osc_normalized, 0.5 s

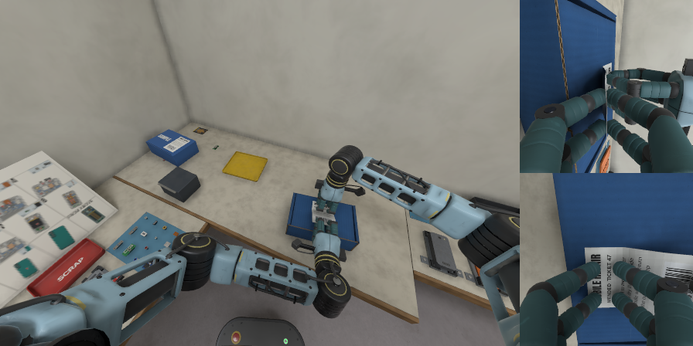R 495 -210 90, 1 0 -100, -97 23 -1, 11, tips 19 -13 130, 19 14 131, -19 14 131, -19 -13 130. L 414 -188 105, 92 -21 -34, 33 -8 94, 0, tips 19 6 130, 19 -6 130, -19 -5 130, -19 6 130. Base. Head 3 46. Camera 132 3 623, 70 4 -72, 5 -100 0

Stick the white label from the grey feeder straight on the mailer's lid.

[0.000, 0.000, 0.000, 0.000, 0.000, 0.000, 0.76, 0.000, 0.000, 0.000, 0.000, 0.000, 0.000, 0.000, 0.000, 0.000, 0.000, 0.000, 0.000, -0.003, 0.002, 0.035, 0.000, 0.000, 0.000, 0.94, 0.000, 0.066, 0.016, 0.000, -0.078, 0.017, 0.000, -0.077, 0.017, 0.000, 0.078, 0.016, 0.000, 0.000, 0.000, 0.000, 0.000]
